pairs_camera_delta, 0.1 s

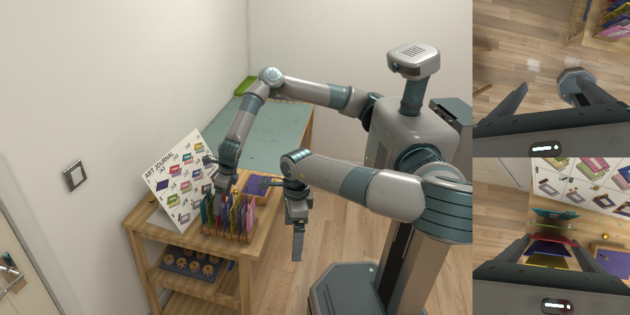R -58 180 1327, -14 79 59, 33 -53 78, 107. L 163 233 958, 4 84 55, -1 -55 84, 128. Base. Camera 1013, -4 -84 -55

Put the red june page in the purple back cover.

R: position x=+0 y=-2 z=-2 grip=-12 | L: position x=+0 y=+0 z=+0 rotation rx=+0.0 ry=+0.0 rz=+0.0 | base forward=+0 left=+0 turn_left=+0.0
